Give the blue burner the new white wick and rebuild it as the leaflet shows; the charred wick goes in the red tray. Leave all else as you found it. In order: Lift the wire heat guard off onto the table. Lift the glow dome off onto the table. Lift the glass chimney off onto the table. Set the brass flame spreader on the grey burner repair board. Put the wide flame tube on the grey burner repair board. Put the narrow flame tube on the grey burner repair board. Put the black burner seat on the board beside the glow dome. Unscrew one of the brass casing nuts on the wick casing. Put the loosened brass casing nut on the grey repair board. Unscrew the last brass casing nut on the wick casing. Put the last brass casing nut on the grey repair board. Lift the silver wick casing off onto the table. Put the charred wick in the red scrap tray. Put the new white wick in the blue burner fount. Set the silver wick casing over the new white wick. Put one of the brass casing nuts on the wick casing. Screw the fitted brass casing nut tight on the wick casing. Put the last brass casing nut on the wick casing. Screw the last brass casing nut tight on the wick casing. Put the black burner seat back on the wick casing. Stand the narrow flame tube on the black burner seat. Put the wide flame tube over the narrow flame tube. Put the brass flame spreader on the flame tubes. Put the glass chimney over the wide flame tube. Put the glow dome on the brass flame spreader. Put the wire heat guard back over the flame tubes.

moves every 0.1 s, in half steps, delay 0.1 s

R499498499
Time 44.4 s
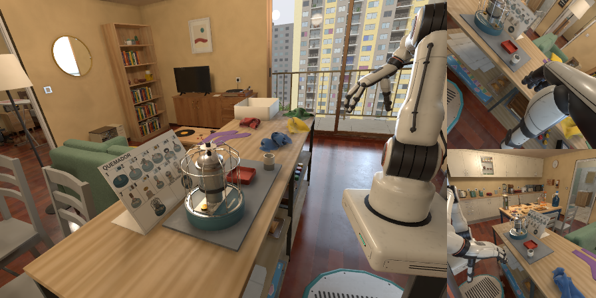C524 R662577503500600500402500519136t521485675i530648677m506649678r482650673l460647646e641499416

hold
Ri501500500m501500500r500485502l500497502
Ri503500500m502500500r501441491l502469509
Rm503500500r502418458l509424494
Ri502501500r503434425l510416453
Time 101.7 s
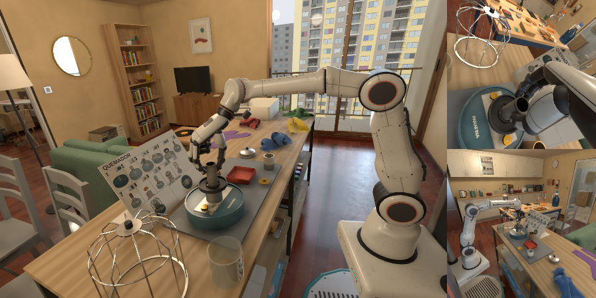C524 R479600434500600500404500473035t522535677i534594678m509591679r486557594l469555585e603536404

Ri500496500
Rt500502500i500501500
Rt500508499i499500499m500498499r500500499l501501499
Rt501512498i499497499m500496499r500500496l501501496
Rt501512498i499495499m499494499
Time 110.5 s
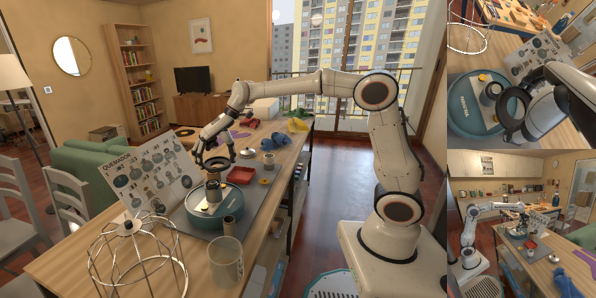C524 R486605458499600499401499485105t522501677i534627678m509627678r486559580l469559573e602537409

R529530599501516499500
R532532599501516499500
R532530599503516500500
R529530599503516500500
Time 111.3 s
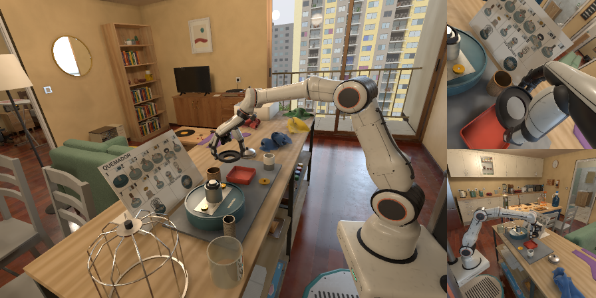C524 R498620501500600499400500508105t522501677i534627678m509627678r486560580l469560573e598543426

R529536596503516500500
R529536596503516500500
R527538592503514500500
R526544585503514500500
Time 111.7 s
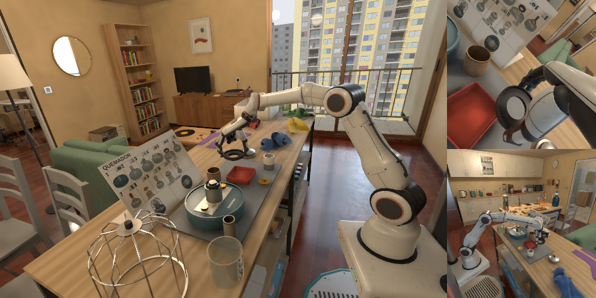C524 R504628523500600499402500519105t522501677i534627678m509627678r486560580l469560573e595550437

R519556560503510500500
R512566532501506501500
R503556511
R500536500
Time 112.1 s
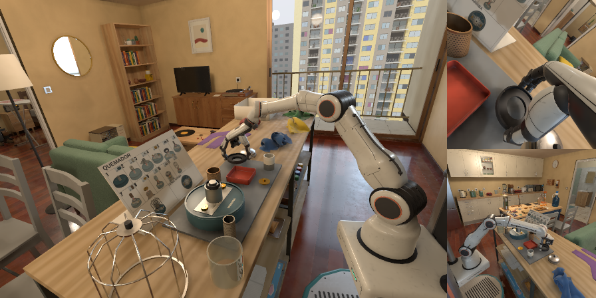C524 R507642532500600498403500524105t522501677i534627678m509627678r486560580l469560573e594556444

R500514494
R501502496503500500500
hold
hold
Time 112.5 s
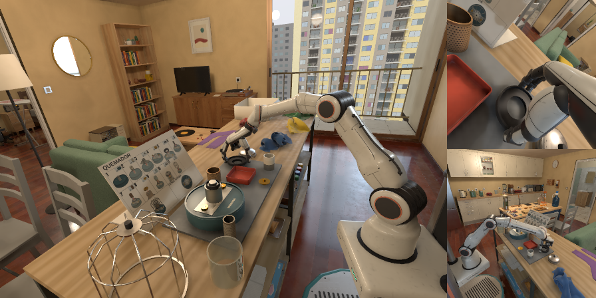C524 R507643532500600500403500524105t522501677i534627678m509627678r486560580l469560573e594556444

R501500499t501506500i500497500m500497500
R503498500t500499500i500500501m500499500
Ri500501500m500501500
Rt499499500i500501500m500502500
R503496497t500499500i500502499m500503500
R501494499t500498500i500503500m500503500
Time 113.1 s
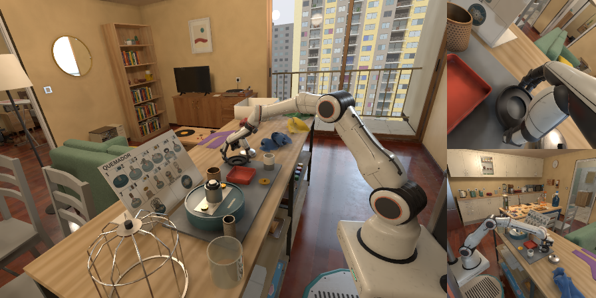C524 R507643532500600500403500524109t522499677i534629678m509628678r486560580l469560573e594556444

R501484499t500492500i499511500m500511500r500500504l501498503
R500476497t500494500r500498505l500498504
R500472497t500498500r500496506l501497507
R501474496r500498508l500499505
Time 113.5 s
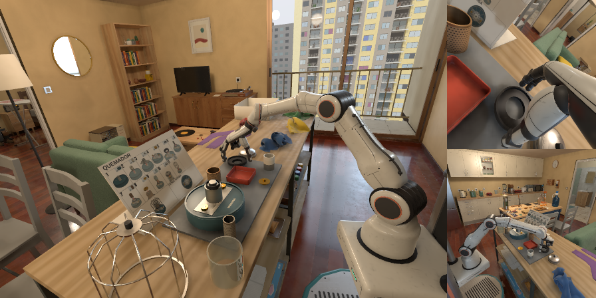C524 R507641532500600500403500524126t522492677i534639678m509639678r486559583l469558576e594555444

R503484497l500500504
R501492499r500501505l501500502
Rr500500503l501500502
Rl501500502
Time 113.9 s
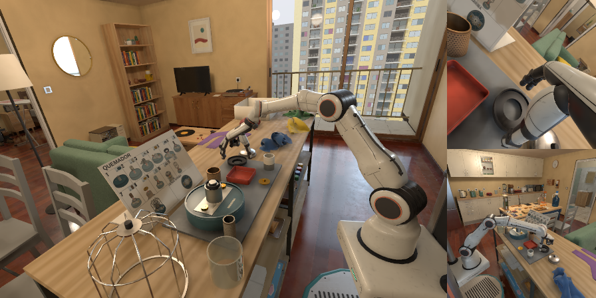C524 R507638532500600500403500524126t522493677i534640678m509640678r486557592l469556582e594555443

Rr500500501l500500502
Rl500499502
hold
R501496496
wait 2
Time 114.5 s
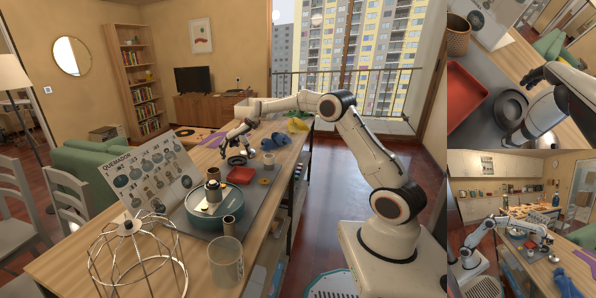C524 R507638532500600500403500524126t522493677i534640678m509640678r486557593l469555585e594555443

hold
R496492480t500502500i500497500m500497500
R490484464501498501500t500507500i500491500m500491500
R480470439504498501500t500511500i500488500m500487500
R475462421504498501500t499510499i500488500m500487500
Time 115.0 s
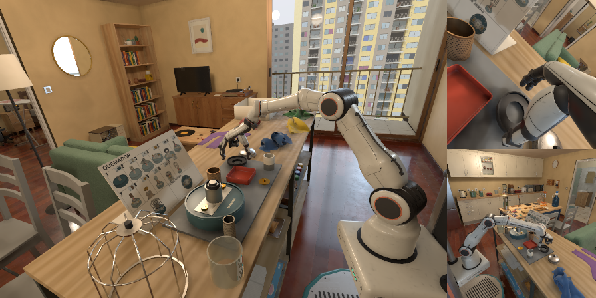C524 R505636527499600501403499524114t522498677i533633678m509633678r486557593l469555585e595551438

R471458407504498501500t499510499i500488500m500488500
R471458407504498501500t500511500i500488500m500488500
R470458402504498501500t500512500i500488500m500488500
R470458402504498501500t500511500i500489500m500490500
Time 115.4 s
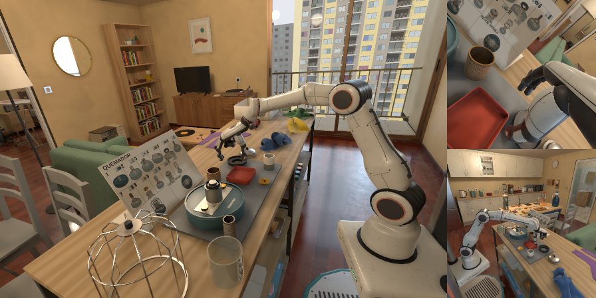C524 R498627508498600504403497523083t521513676i533617678m509617678r486557593l469555585e599542423

R468460401504496501500t500510500i500495500m500495500
R468462404504496501500t500503500i500497500m500497500
R470466402503498503500t500503500
R468466401503498503500t500501500i500498500l501500500
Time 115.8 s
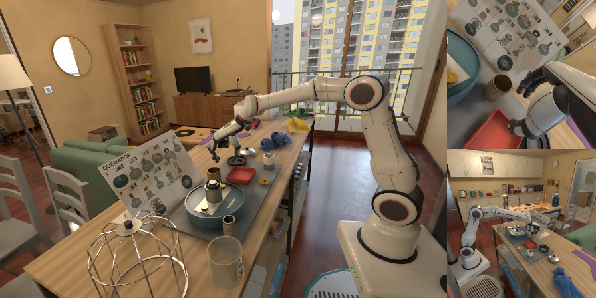C524 R491619487497600508402495521065t521523676i533609678m509609678r486557593l469555585e604537411

R468468401503496503500t500505500i500496500m500497500r500501498l501500498
R467470400504496501500t500501500i500499500m500499500r500500501l501500500
R469472400504496501500i500501500m500501500r500500501
R468472401503496503500l500500501
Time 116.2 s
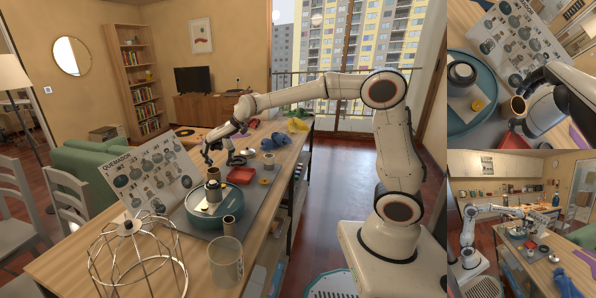C524 R483613465495599512402493519060t521525676i533606678m509607678r486557593l470555584e608534403

R468472401503498503500
R468474401503498503500
R468480398503496503500
R468486398503496503500
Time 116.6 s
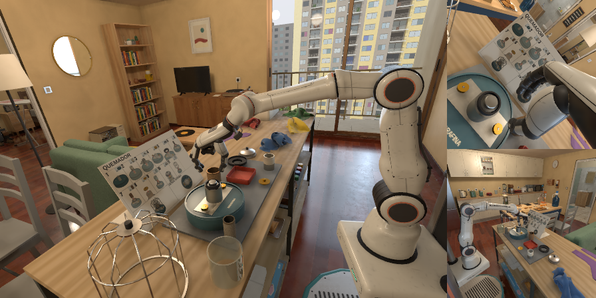C524 R476608444494599515402491517062t521525676i533608678m509608678r486557594l470555585e610533398

R470506405503496503500
R472530412503496503500
R478558429
R483570447501498501500
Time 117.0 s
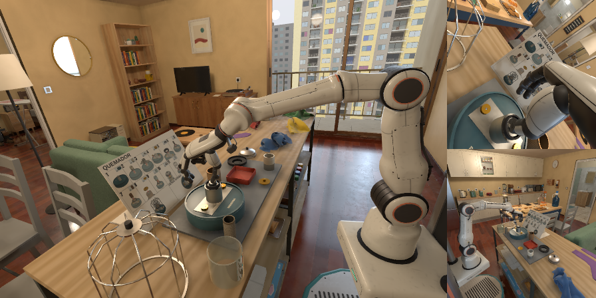C524 R470610426492598518402490515062t521525676i533608678m509608678r486557594l470555585e608534396

R491558468
R496540480
R500516492
hold
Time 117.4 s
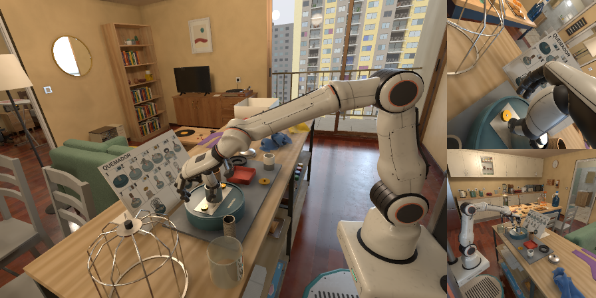C524 R466623417492598519402489514062t521525676i533608678m509608678r486557594l470555585e604535395

hold
hold
hold
hold
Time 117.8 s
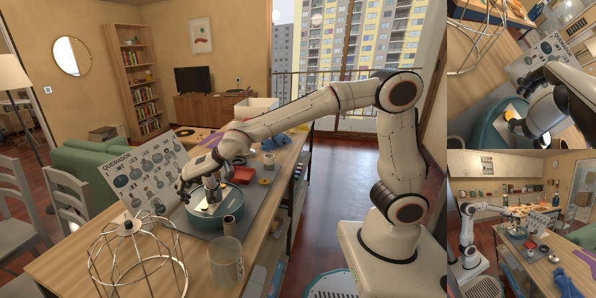C524 R467623417492598519402489514062t521525676i533608678m509608678r486557594l470555585e604535395

R503500503
R503500506
hold
hold
hold
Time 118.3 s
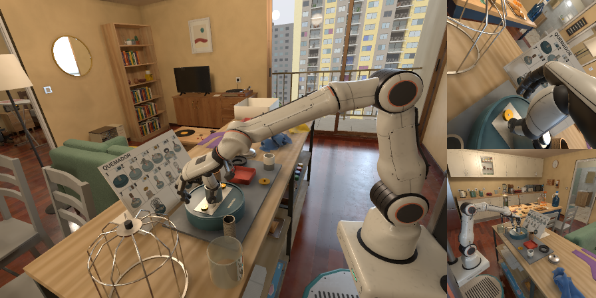C524 R467623418492598518402489514062t521525676i533608678m509608678r486557594l470555585e604535395

R504508498
R504518498
R503524500
R499522504
R487514523
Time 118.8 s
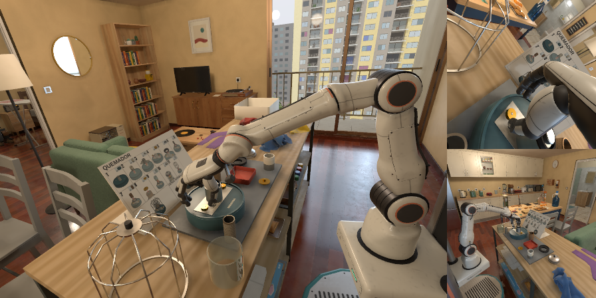C524 R467627418492598519402489514062t521525676i533608678m509608678r486557594l470555585e603535395

R469504540
R449498529
R438498503501500501500t501504500
R455498470t502504500
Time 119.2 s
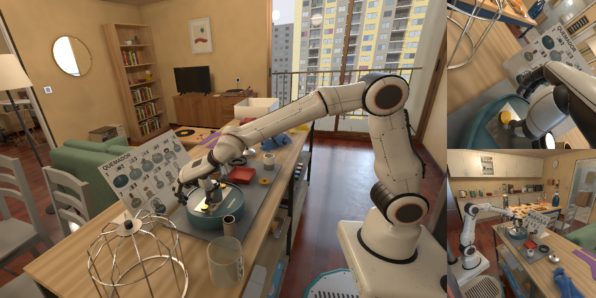C524 R459628424492598518401490514064t520523676i533608678m509608678r486557594l470555585e593538397

R483498450
R526494453t501500500
R557496470t500499500
R564498501
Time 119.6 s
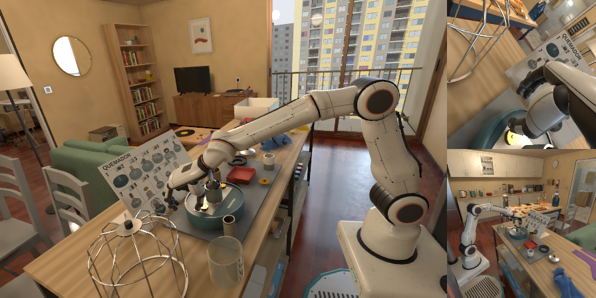C524 R456628416492598519402489514057t522529676i533608678m509609678r486557594l470555585e594538395

R555504528t499488502
R521504551t493485502
R482502556t490491500
R449504535t493498499
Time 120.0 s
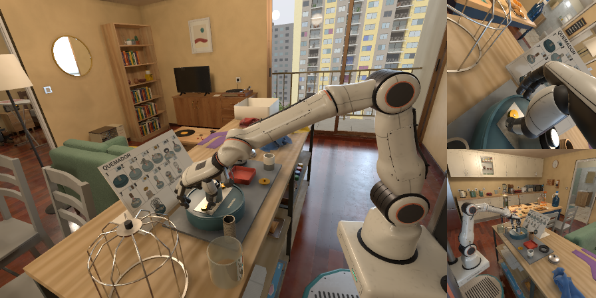C524 R465628421491598519402488514068t523519677i533608678m509609678r486557594l470555585e600536396

R439500504t497501500
R455498473t499503500
R485496451t502504500
R524496452t504504500
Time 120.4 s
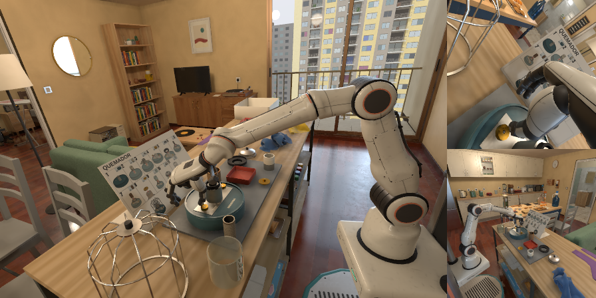C524 R455629421492598519401490514066t516521677i533608678m509609678r486557594l470555585e591539397

R556496467t507500500
R566498498t505495501
R557502530t502488502
R524508551t496482503
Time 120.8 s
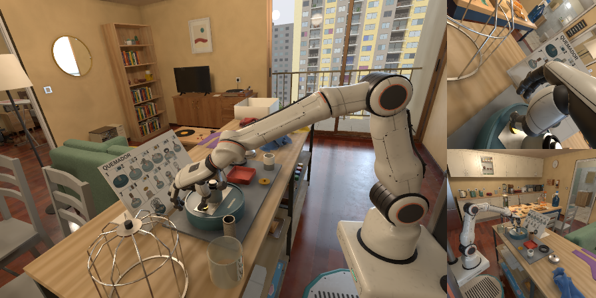C524 R463627415490598519402488514051t530536675i533608678m509609678r486557594l470555585e602535395

R483504555t491487501
R451504534t492496500
R437500505t495503499
R455498473t499506500
